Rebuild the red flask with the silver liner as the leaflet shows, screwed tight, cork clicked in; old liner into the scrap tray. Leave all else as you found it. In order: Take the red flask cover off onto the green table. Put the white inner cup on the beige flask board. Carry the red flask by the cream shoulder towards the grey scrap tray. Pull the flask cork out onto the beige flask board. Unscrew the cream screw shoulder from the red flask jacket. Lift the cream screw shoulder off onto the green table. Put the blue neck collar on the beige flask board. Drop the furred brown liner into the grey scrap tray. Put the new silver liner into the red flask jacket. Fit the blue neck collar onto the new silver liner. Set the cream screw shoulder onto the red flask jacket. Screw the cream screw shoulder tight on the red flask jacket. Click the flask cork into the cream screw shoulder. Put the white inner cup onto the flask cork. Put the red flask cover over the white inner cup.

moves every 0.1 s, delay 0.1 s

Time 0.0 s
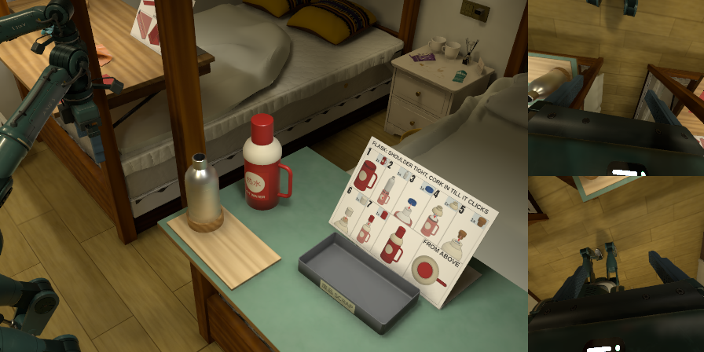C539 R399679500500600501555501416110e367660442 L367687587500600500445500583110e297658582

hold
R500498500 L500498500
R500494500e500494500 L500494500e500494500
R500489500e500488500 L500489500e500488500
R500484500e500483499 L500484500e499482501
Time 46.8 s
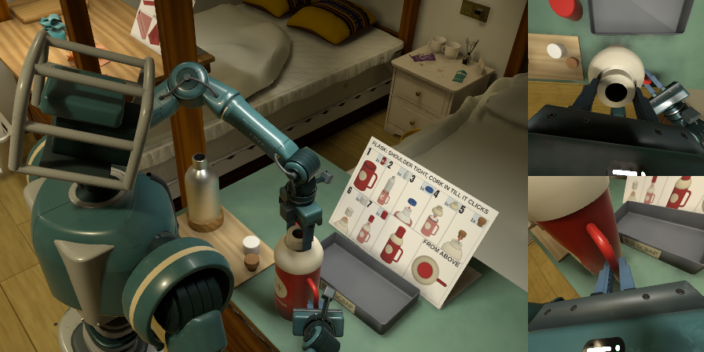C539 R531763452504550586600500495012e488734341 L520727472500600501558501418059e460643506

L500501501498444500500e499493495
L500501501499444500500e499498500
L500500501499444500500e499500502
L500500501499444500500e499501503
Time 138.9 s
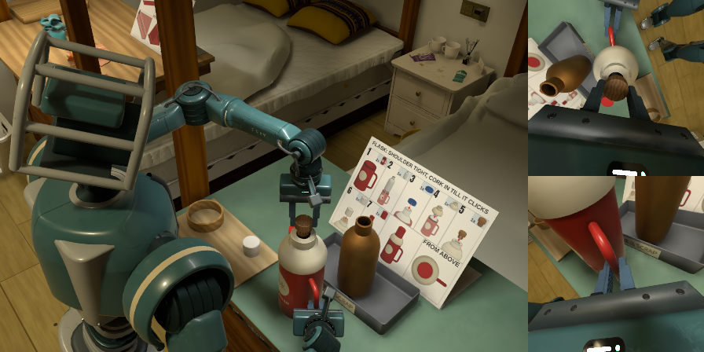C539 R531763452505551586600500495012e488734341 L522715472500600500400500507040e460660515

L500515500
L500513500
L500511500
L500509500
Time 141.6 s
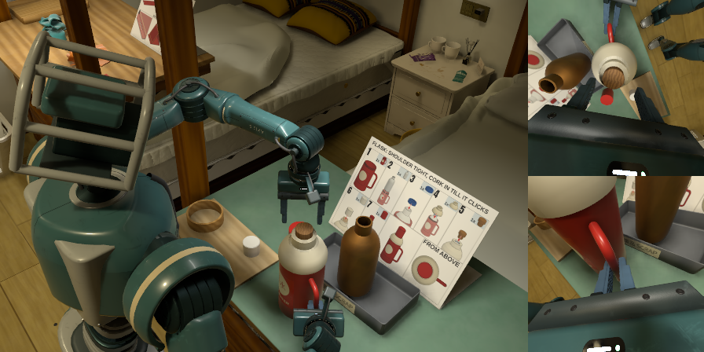C539 R531763452504550586600500495012e488734341 L520713476500600500400500507070e459658517

L473517540
L475529536
L477535533
L478538531
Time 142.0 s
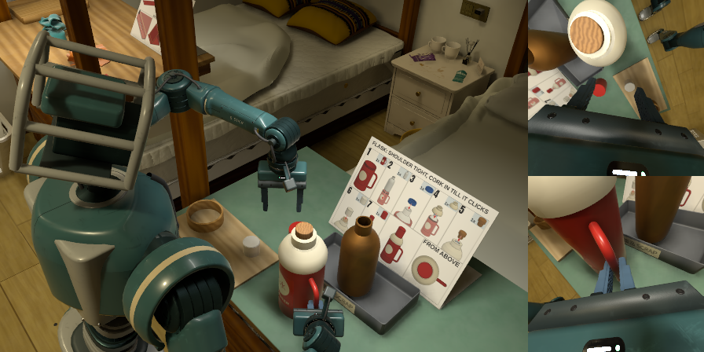C539 R531763452504551586600500495012e488734341 L509721492500600500400500507070e447661531

L479541529
L481543527
L482544526
L483545525
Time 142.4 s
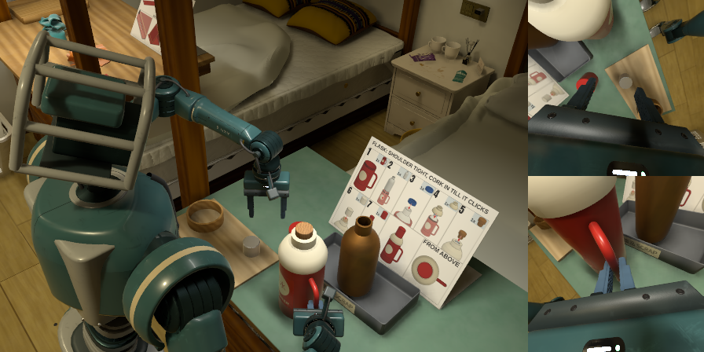C539 R531763452504551586600500495012e488734341 L500739504500600500400500507070e437669540

L483546523
L484546522
L486546521e486519505
L488541518e489517503
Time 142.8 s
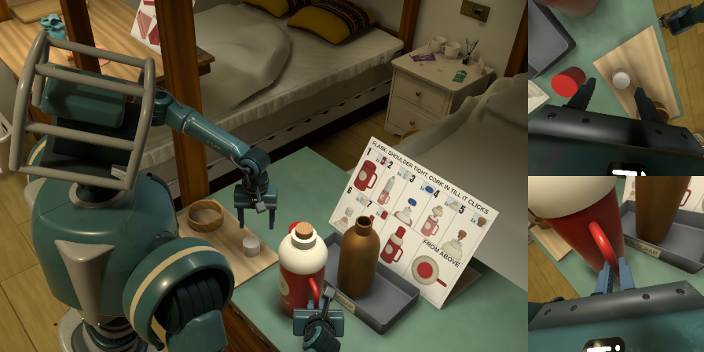C539 R531763452504551586600500495012e488734341 L493758514500600500400500507070e430679544

L490533513e491513502
L494521509
L498509504
hold
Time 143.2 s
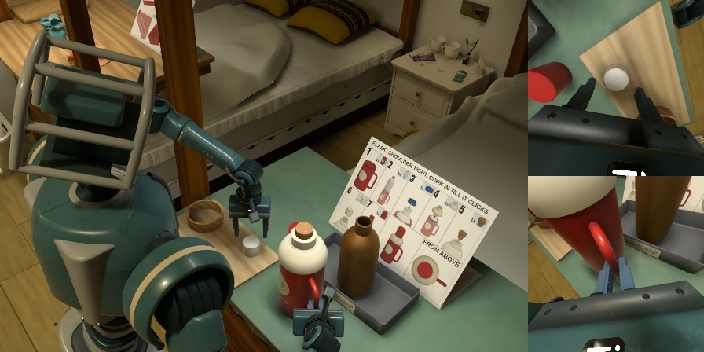C539 R531763452504551586600500495012e488733341 L489770519500600500400500507070e426685544

L500500500
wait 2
L500513498
L500526497
L499531497
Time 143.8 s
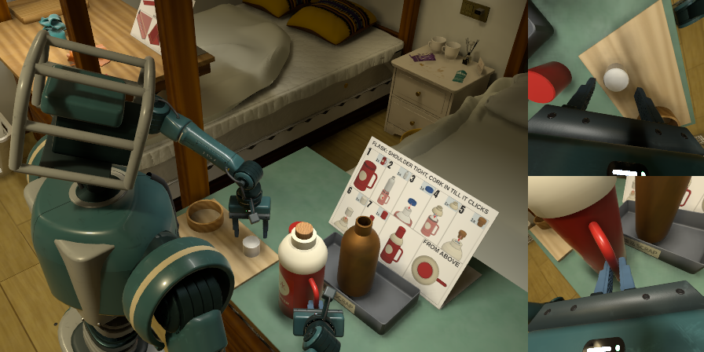C539 R531763452505551586600500495012e488733341 L489772519500600500400500507070e427686544

L500527500500500499460
L500518500500500499460
L500509500500500500460
L500502500500500500460
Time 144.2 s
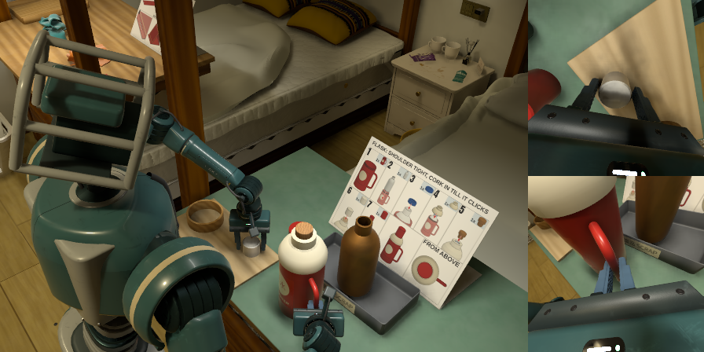C539 R531763452504551586600500495012e488733341 L489784518500600500400500507056e428692542

L500501500500500500490
L500501500500500500490
L500501500500500500490
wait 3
L500488500
L500475500
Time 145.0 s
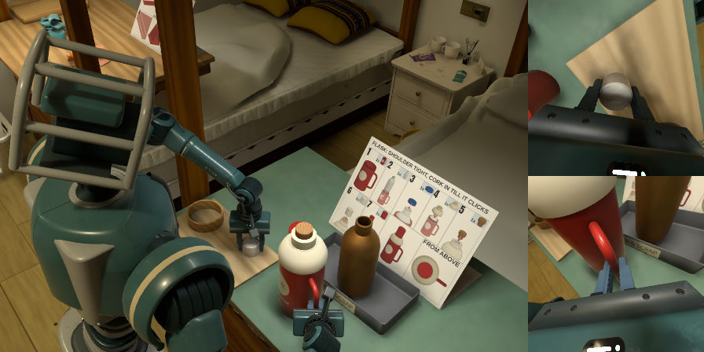C539 R531763452505551586600500495012e488733341 L489784518500600500400500507050e428693542

L501470501
L500475500
L499485500
hold
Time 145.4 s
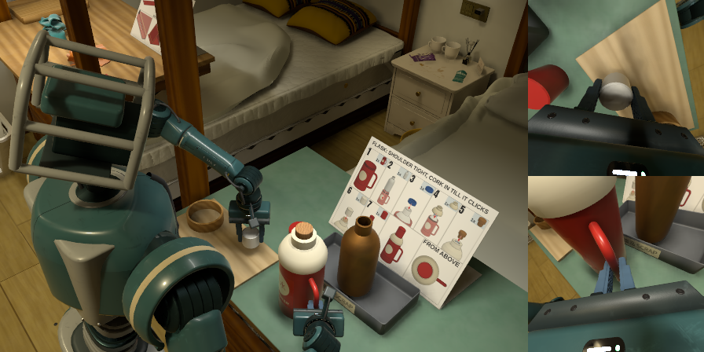C539 R531763452504551586600500495012e488733341 L489774518500600500400500507050e426687544

hold
hold
L503485497
L505469494500499500500
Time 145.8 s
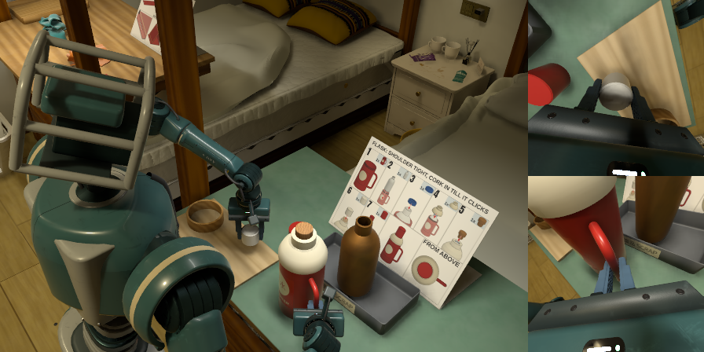C539 R531763452504551586600500495012e488733341 L489772518500600500400500507050e426686544

L508456489e505477501
L510452485500499500500e509473499
L513449482500498500500e511473497
L513450480
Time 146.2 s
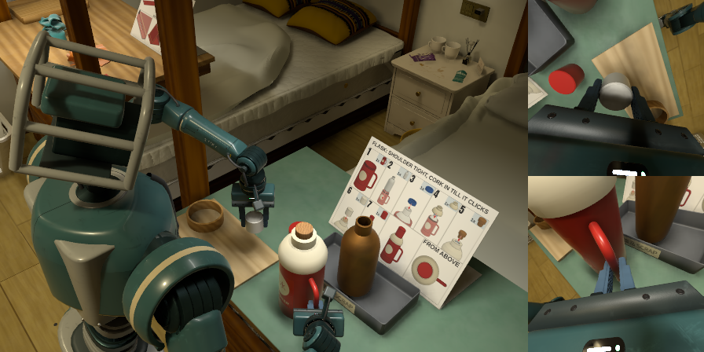C539 R531763452504551586600500495012e488734341 L493753513501600500400501505050e428678545

L515451479500498501500
L516453477
L518454475500498500500
L519455473
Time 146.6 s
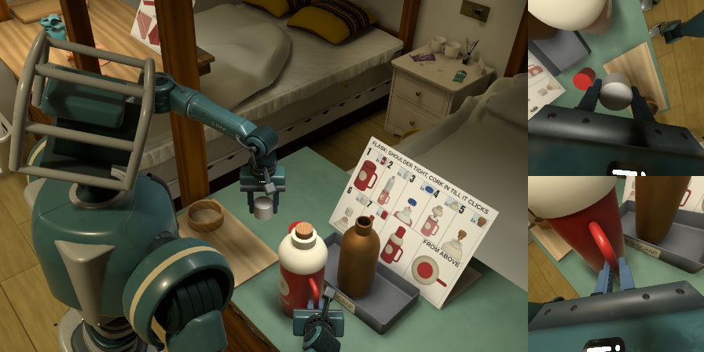C539 R531763452504551586600500495012e488734341 L499732504500600500400500503050e434668541

L520457471500498500500
L522460469
L525465465500498500500
L527471462
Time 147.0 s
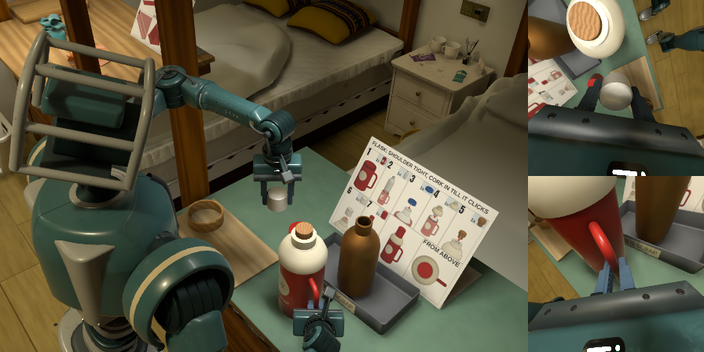C539 R531763452504551586600500495012e488734341 L508714491500600501400500500050e444659533

L529484460499498500500
L529497460
L521511470500499500500
L512519483500499499500
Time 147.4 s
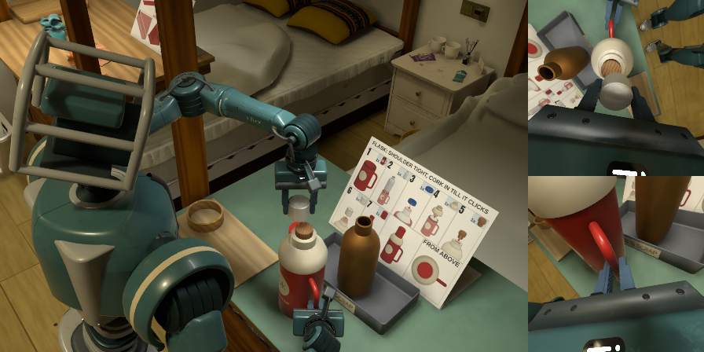C539 R531763452504551586600500495012e488734341 L520709474500600500400500498050e457656518

L505515495
hold
L500501500
hold
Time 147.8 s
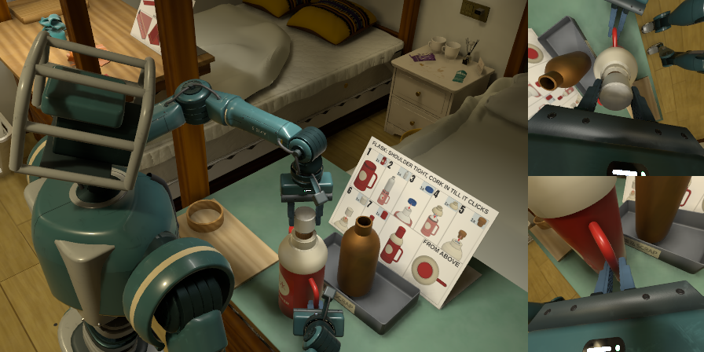C539 R531763452504551586600500495012e488734341 L522714472500600500400500497050e461659514

hold
hold
L500501502
L500503504
L500508503
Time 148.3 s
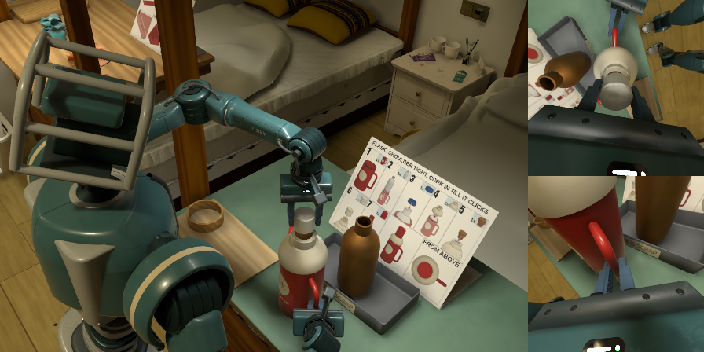C539 R531763452504551586600500495012e488734341 L522714472500600500400500497050e461659515

L500513501
L500514500
L500513500
L500508500
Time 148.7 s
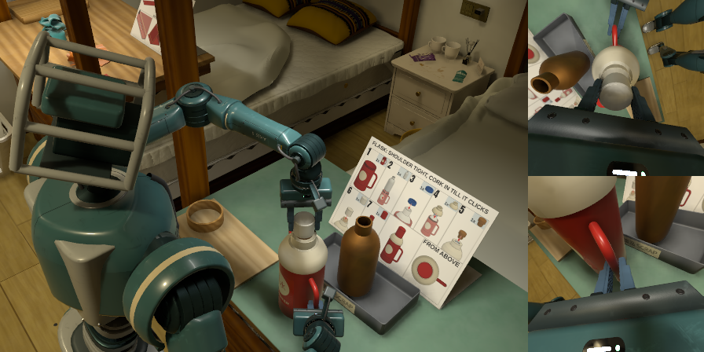C539 R531763452504551586600500495012e488734341 L522719473500600500400500497050e461661515

hold
hold
L500501499500500501515
hold
L500501500
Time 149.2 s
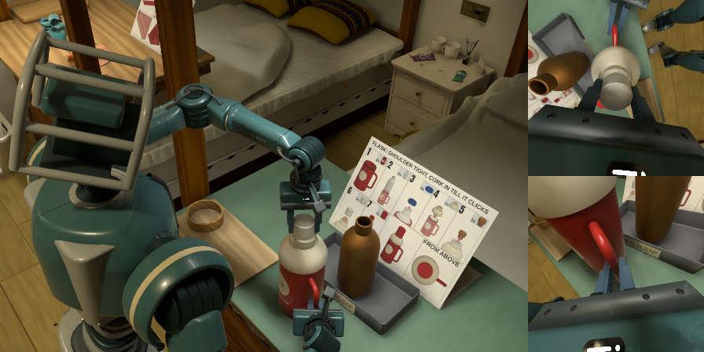C539 R531763452504551586600500495012e488734341 L522720473500600500400500497053e461662515

hold
L500498500
L501486500
L501474502500500500522
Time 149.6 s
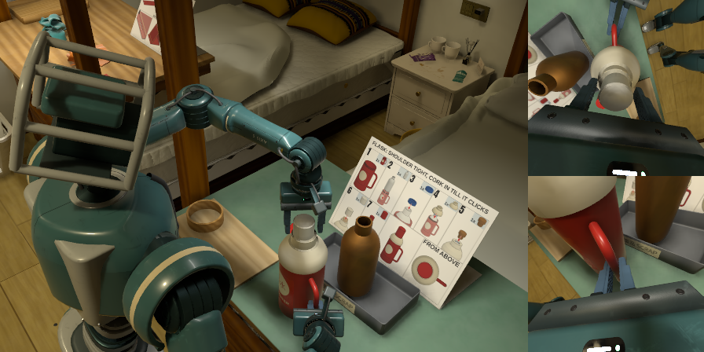C539 R531763452504551586600500495012e488734341 L522720473500600500400500497065e461662515

L501472513
L501482525500499500500
L502502535500498500500
L502522540500498500500
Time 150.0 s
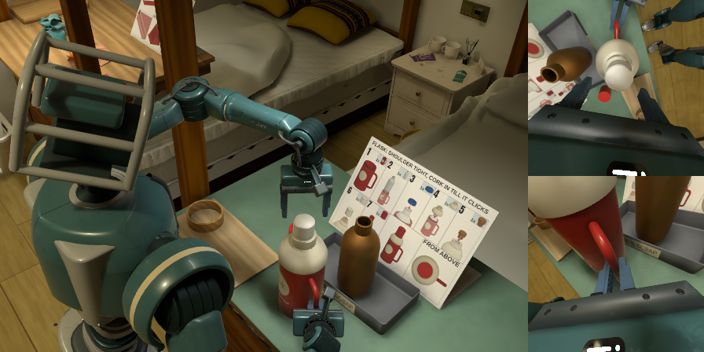C539 R531763452505551586600500495012e488734341 L523711478500600500400500497086e459658517

L502535540500498500500e489515518
L502539537500498500500
L502540534501498500500
L502542533500498500500
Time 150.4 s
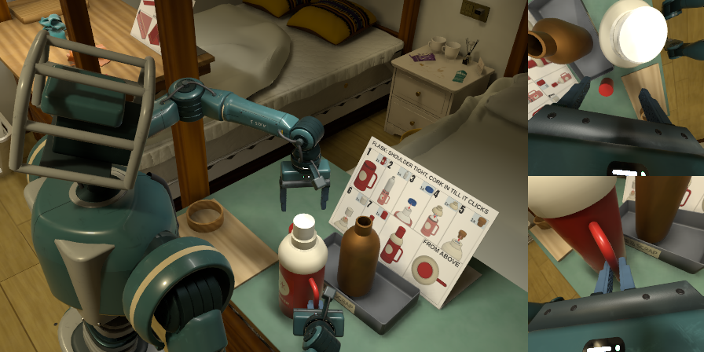C539 R531763452504551586600500495012e488733341 L523723494500600500400500494087e455663524

L502542532500498500500
L502543531500498500500
L502543530501498499500
L502543530501498499500
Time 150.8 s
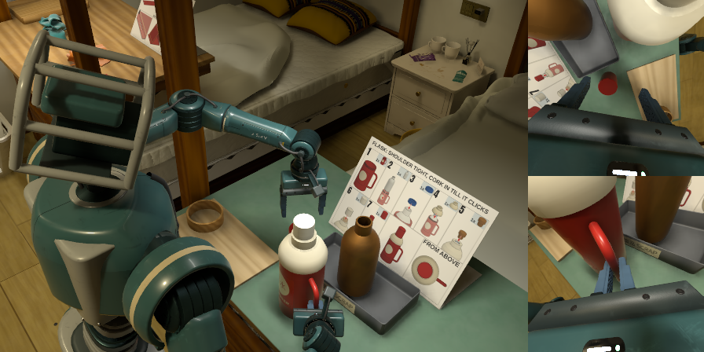C539 R531763452504551586600500495012e488733341 L524741508499600500400499491087e453673527

L501543530500498500500
L501541529500498500500
L501533525
L501523519500499499500
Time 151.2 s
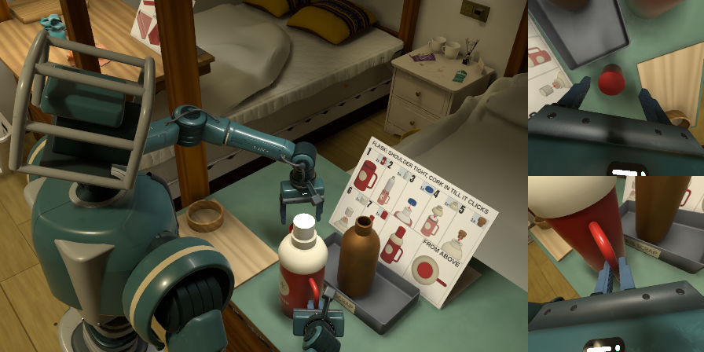C539 R531763452504551586600500495012e488733341 L524759521499600500401499488087e453684526

L501512511500499500500
hold
hold
hold
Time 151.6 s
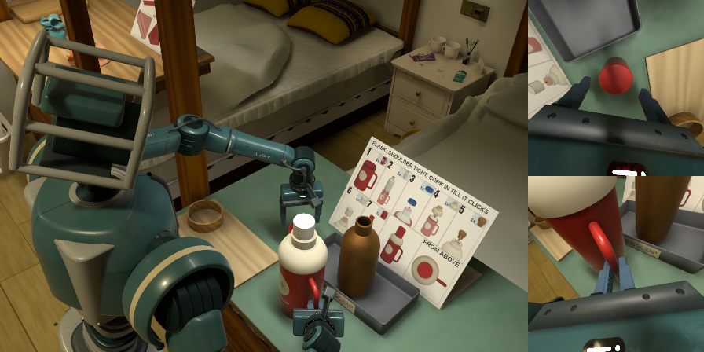C539 R531763452504551586600500495012e488733341 L525765526500600500401499487087e454688524

hold
L500513498
L501527497
L500532497
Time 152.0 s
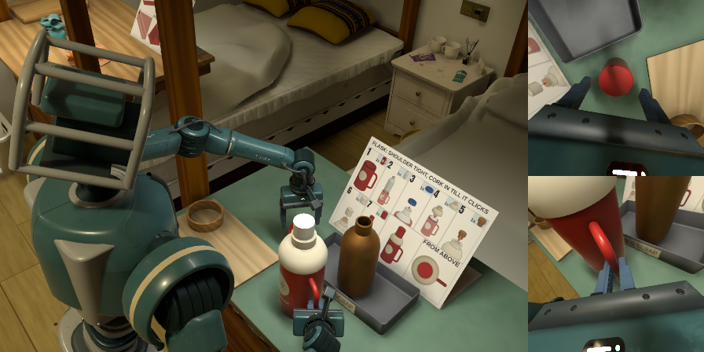C539 R531763452504551586600500495012e488733341 L525769526499600500401499487087e454689523

L500527500501500499460
L500518500501500499460
L501509500500500500460
L500503500500500500460
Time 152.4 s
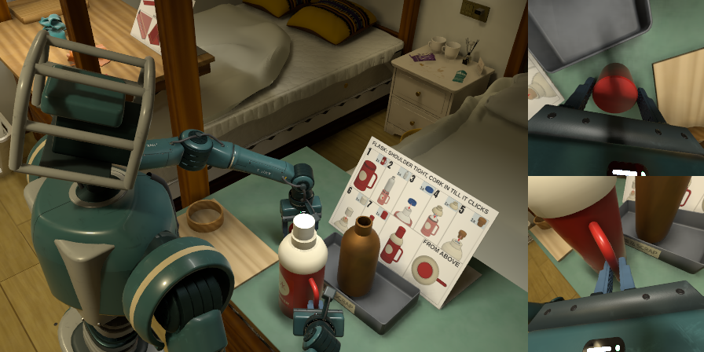C539 R531763452504551586600500495012e488733341 L525778525500600500401500487070e455696518

L500501500500500500460
L500501500500500500490
L500501500500500500490
L500501500500500500490
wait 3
L500488500
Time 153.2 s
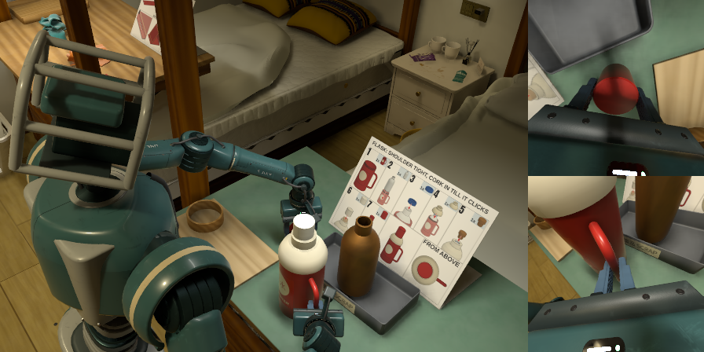C539 R531763452505551586600500495012e488733341 L525779525500600500401500487067e456696518

L500475500
L500469501
L500475500
L500485500
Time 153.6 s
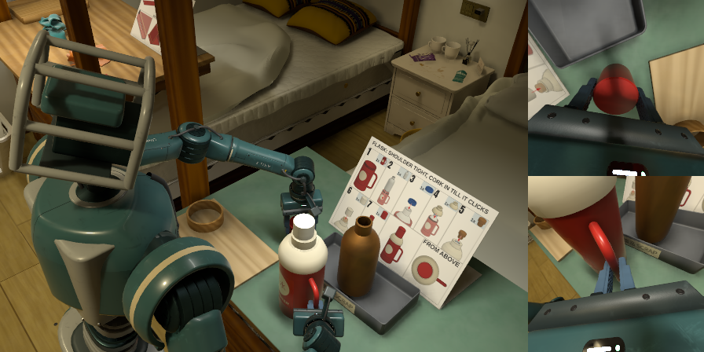C539 R531763452504551586600500495012e488733341 L525771526500600501401500487067e454691522

hold
hold
hold
L500484498
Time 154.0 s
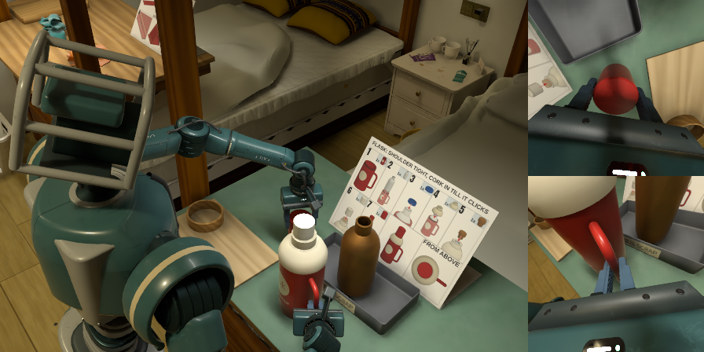C539 R531763452504551586600500495012e488733341 L525767526500600500401500487067e454689523

L500467496
L500453492
L499448488
L499445484
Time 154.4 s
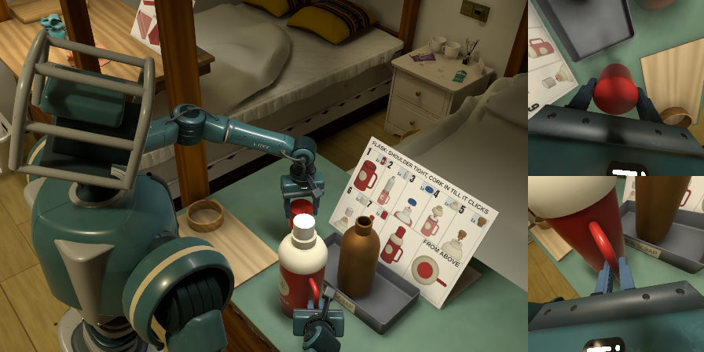C539 R531763452504551586600500495012e488733341 L525752523500600500401500487067e452682527

L498446481
L499447478
L499447476
L499449473
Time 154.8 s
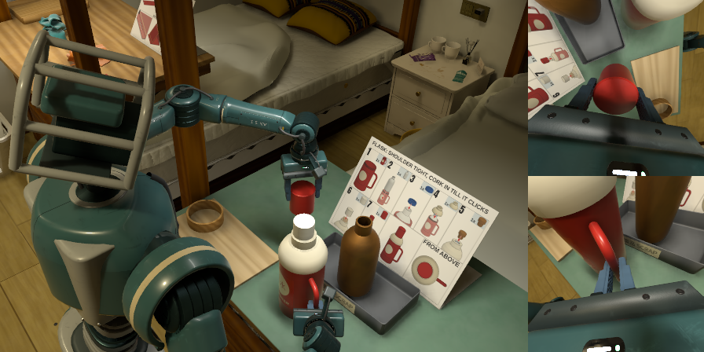C539 R531763452504551586600500495012e488733341 L524729515500600500401500486067e451670529

L498451471e502471492
L498453468
L498455466
L498459461
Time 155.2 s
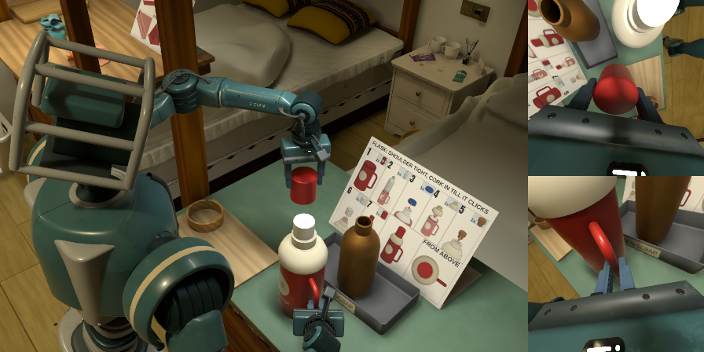C539 R531763452504551586600500495012e488733341 L524708502500600500401500486067e452658526

L498464457
L498475451
L498488449
L498513458
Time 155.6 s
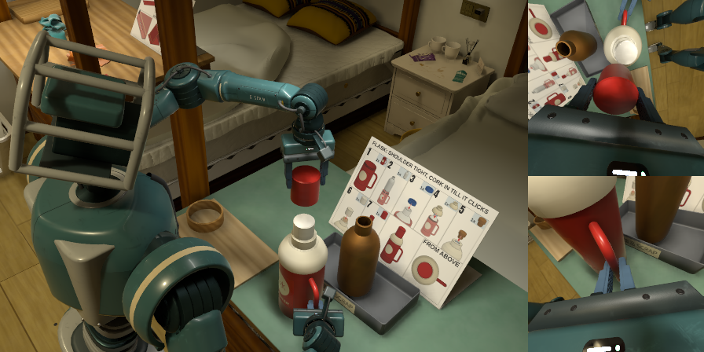C539 R531763452504551586600500495012e488733341 L523695483500600501401500486067e456650517

L499534472
L499540487
L500532496
L500518500
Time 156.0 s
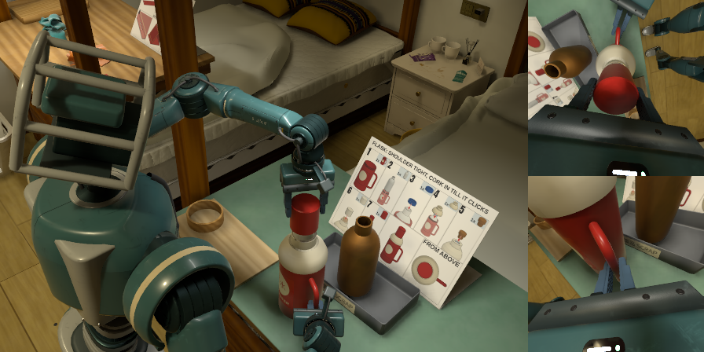C539 R531763452504551586600500495012e488733341 L522708473500600501401500486067e460654513

L500506500
hold
L500500500
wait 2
L500502501
L501505501499501500500
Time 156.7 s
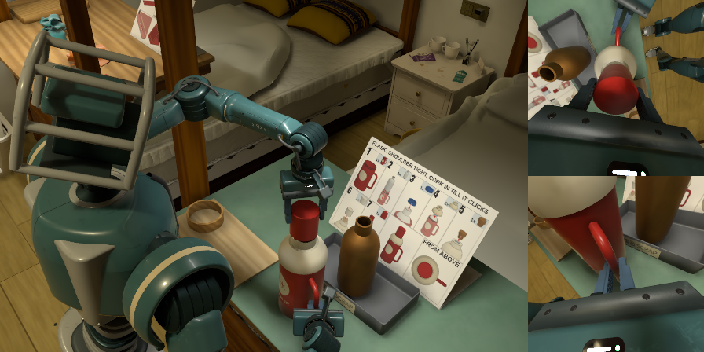C539 R531763452504551586600500495012e488733341 L522711472500600501401500486067e460656514

L501506501499507500500
L501505501500513500500
L500504500501516500500
L499505500501515500500
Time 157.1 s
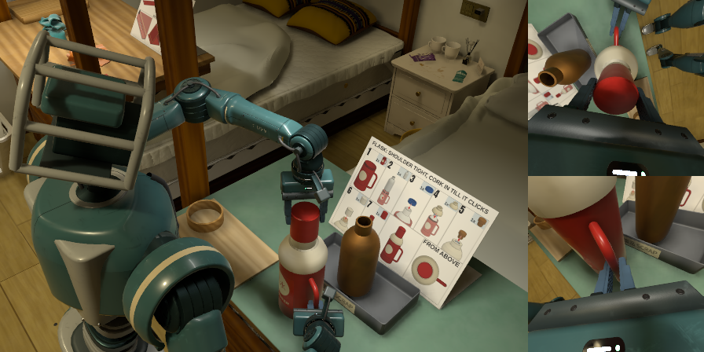C539 R531763452504551586600500495012e488733341 L523713473500600500400500496067e460658515

L499505500501510500500
hold
hold
L500505500
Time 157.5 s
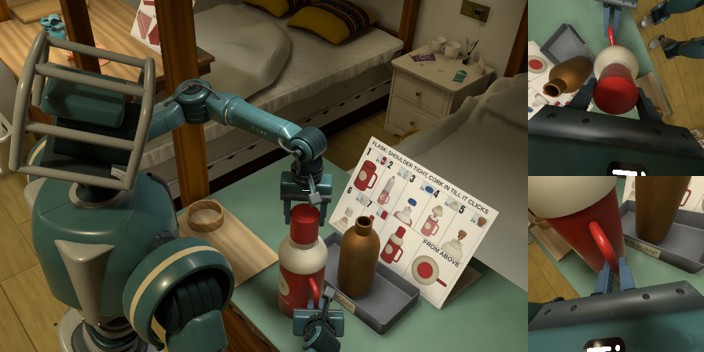C539 R531763452504551586600500495012e488733341 L522714473500600500401500511067e461659515

L500510500
L500513500
L500511500
L500507500
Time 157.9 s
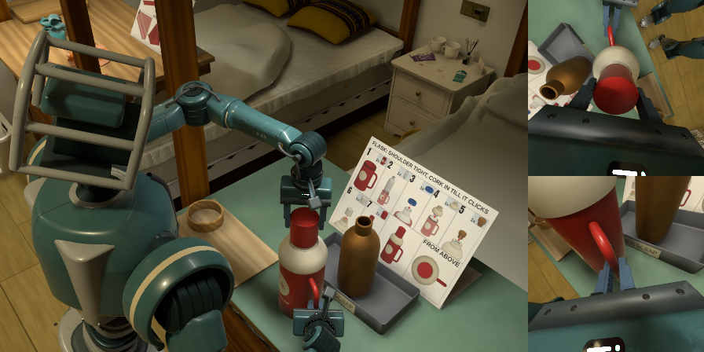C539 R531763452504551586600500495012e488733341 L522717473500600500401500511067e461660515

hold
hold
R500500500501500500524 L500502500499500500515
hold
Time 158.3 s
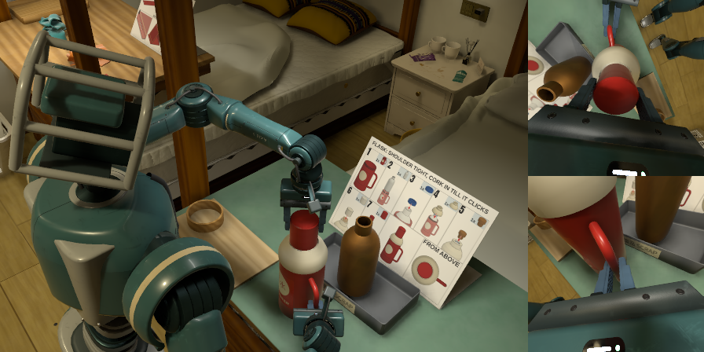C539 R531763452504551586600500495012e488733341 L522719473500600500401500511067e461661515

hold
hold
hold
hold
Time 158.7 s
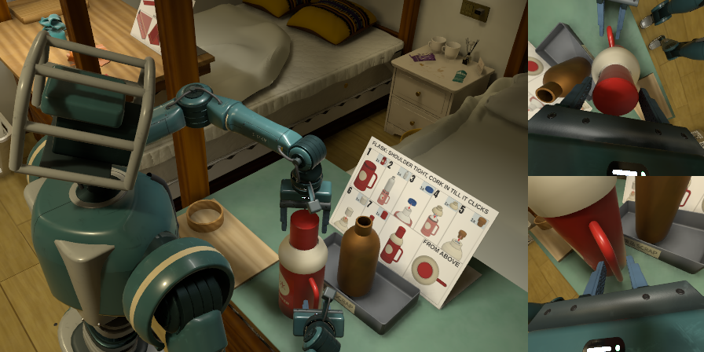C539 R531763452505550586600500495036e488734341 L522719473500600500401500511082e461661515

R500497494 L501494500
R499491484 L500484500
R498484473 L500474500
R498479465 L500467500
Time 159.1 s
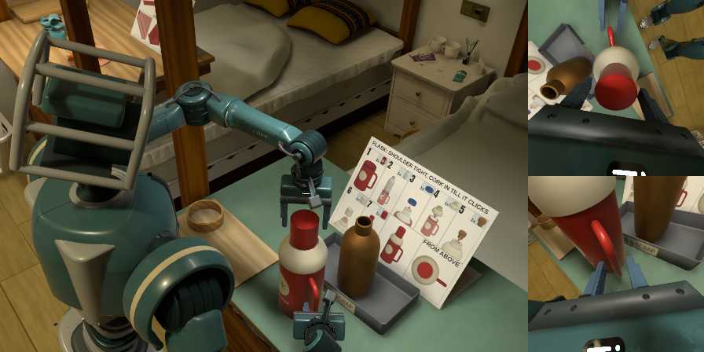C539 R531760448505550586600500494036e488731338 L523715473500600500401500511082e461660515

R498480466 L500467500
R499484473 L500474500
R500490484 L500484500
R500496493 L500493500
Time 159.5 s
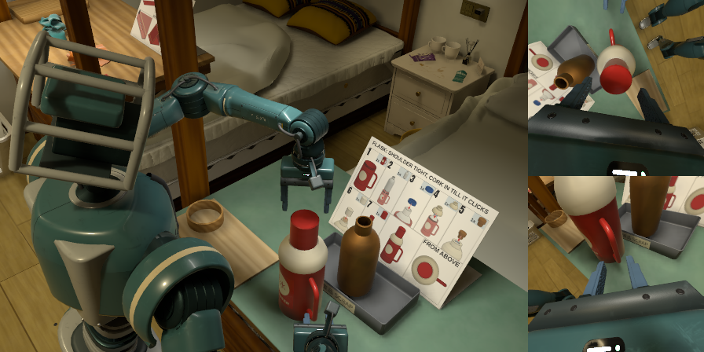C539 R530753435505550586600500495036e485721326 L523703473500600500401500510082e460654514

hold
hold
hold
hold
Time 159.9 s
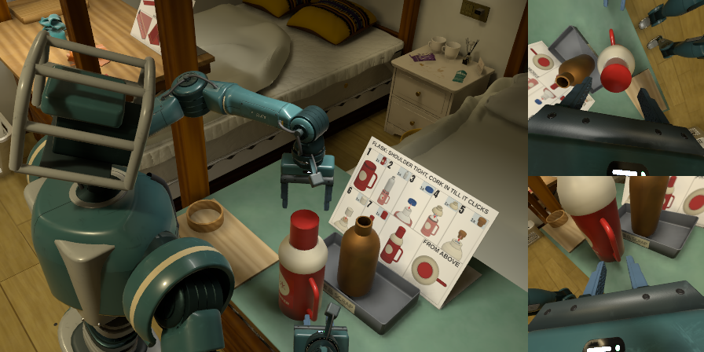C539 R530752434504550587600500495036e484719325 L523702473500600500401500511082e460653514

hold
hold
hold
hold
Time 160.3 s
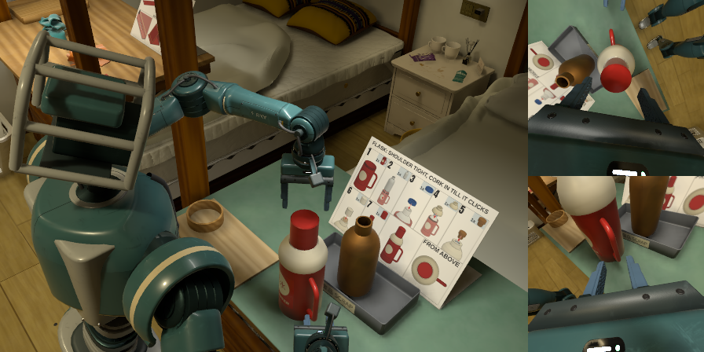C539 R530752434504550586600500495036e484720325 L523702473500600500401500511082e460653514

done
